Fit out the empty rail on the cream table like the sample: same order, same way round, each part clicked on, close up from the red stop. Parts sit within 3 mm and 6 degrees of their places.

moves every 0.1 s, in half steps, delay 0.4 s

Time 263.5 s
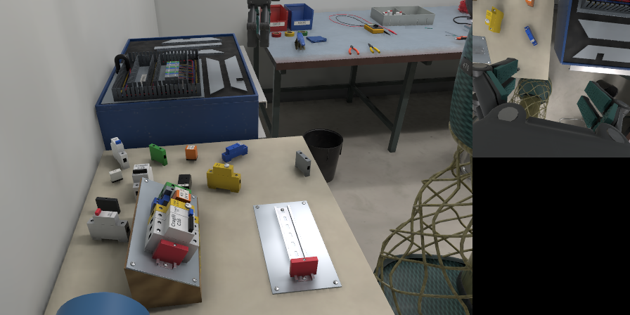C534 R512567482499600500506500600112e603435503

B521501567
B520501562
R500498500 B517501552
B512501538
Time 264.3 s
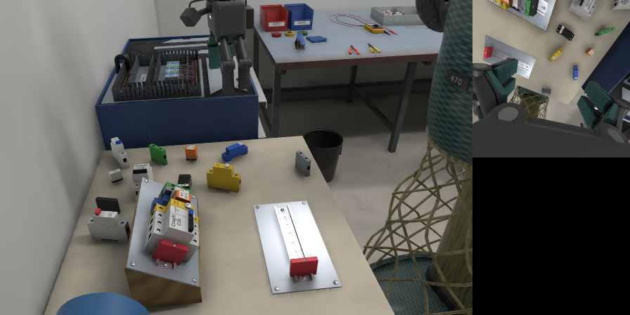C534 R495568421500600500473500596112e577435473

hold
hold
R481516503500502500460
R456536508500504500460
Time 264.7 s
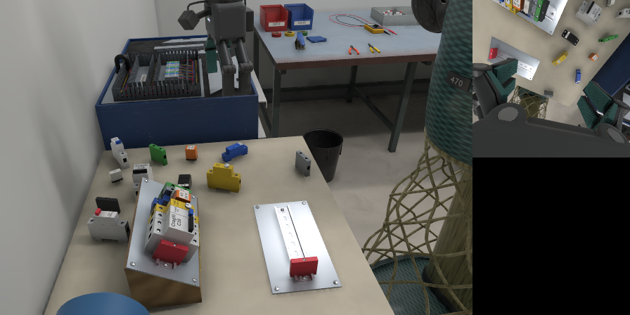C534 R495568418500600500471500596112e574435469

R426560510500508500460
R407576513500510500462
R398584517500512500500
R396584516500512500500
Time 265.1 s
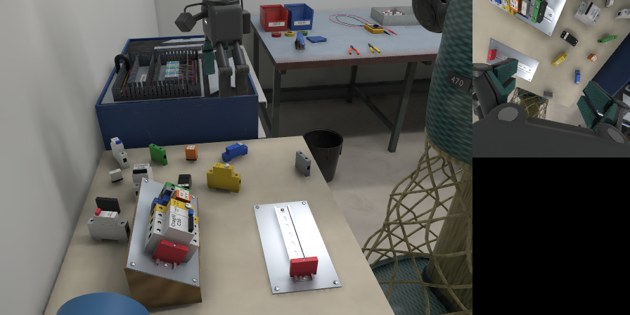C534 R491571419499600500472500596098e569438469

R396584516499510502500
R396586516499510502500
R404584515499510502500
R415578514501510502500
